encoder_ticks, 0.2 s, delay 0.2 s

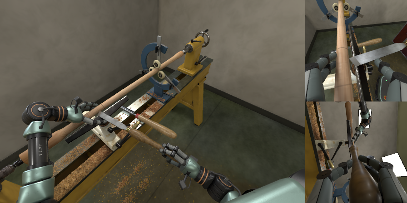R joints -42 15 117 -46 40 56, 358 -140 1115, 75 64 14, -9 -11 99, 12, tips 0 -15 143, 12 13 144, -12 15 146. L joints 27 5 88 -129 90 -150, 610 95 1135, 30 -73 -62, -94 -35 -4, 90, tips 0 54 146, 12 -53 146, -12 -54 147. Torso joints 896. Base. Head -17 46. Camera 129 -25 1659, 66 -20 -72, -29 -96 0
1571,2221,3383,1530,2508,2690,12,0,-15,143,12,13,144,-12,15,146,2352,2101,3053,585,3067,337,90,0,54,146,12,-53,146,-12,-54,147,896,0,0,2048,1853,2570

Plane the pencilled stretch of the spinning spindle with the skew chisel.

1575,2225,3382,1532,2505,2691,0,0,6,133,12,-2,138,-12,-3,138,2356,2096,3044,580,3069,338,88,0,54,146,12,-48,147,-12,-52,146,896,0,0,2048,1853,2570
